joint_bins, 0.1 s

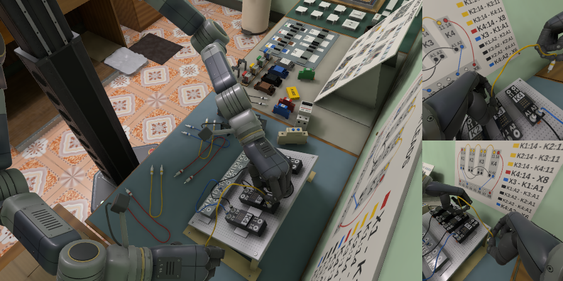R joints 46 47 -50 66 84 -56 -29, 632 -201 154, 14 54 -83, 87 33 36, 0, tips 18 38 107, 19 51 108, 7 45 65, -10 42 58, -22 41 53. L joints 14 49 -63 67 18 -31 40, 674 -40 139, 37 -35 -86, -85 24 -46, 0, tips 18 -37 105, 20 -50 106, 7 -44 70, -10 -41 62, -22 -40 56. Torso joints 613. Base. Camera 746 -315 734, -37 46 -80, 82 58 -5

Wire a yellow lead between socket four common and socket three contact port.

128 128 128 129 128 128 128 1 128 128 128 128 128 128 128 128 128 128 128 128 128 128 128 128 128 128 129 128 128 128 1 128 131 128 127 123 129 128 128 130 128 128 129 129 128 129 128 128 128 128
